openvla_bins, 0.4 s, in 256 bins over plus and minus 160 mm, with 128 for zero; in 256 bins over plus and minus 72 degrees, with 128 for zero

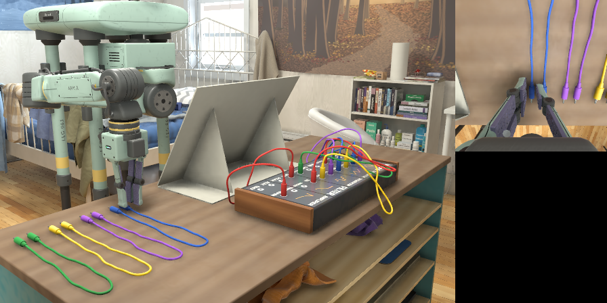R -218 100 985, 0 97 25, -66 19 -73, 18. Base. Camera 368, 0 -97 -24

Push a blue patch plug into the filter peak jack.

127 135 130 128 128 128 22 128 128 128
